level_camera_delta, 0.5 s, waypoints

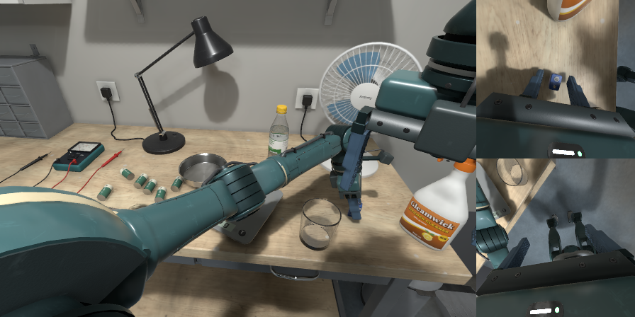R 176 175 183, 0 100 0, 76 0 -65, 110. L 314 463 460, 35 92 -16, -40 -1 -92, 47. Camera 494, 0 55 83, 100 0 0

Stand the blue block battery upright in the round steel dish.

R500500500 L501504500500500500460
